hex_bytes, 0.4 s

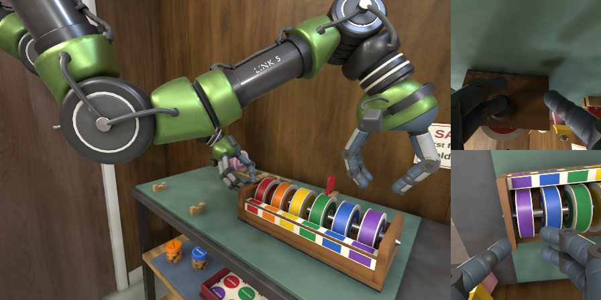R 248 129 334, 11 99 13, -70 -2 72, 29, tips 0 -23 145, 12 23 147, -12 23 147. L 59 232 577, 49 71 -51, 72 0 69, 37, tips 0 27 145, 12 -27 147, -12 -27 146. Base. Camera 1155, 0 24 97, 100 -1 0

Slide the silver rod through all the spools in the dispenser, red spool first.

69B90788C80D80C7FFD8A8008328088007C68008007BF8018D47DC68A800800800B3E8008008008008008008008008007FF7FD7FD
